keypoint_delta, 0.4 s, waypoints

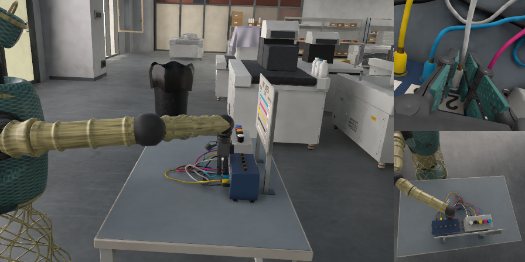R 141 665 1493, 1 100 0, 5 0 100, 13. Base. Camera 726, 1 30 95, 100 -3 0

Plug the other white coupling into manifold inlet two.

R500500501499501481501501518 B500500500
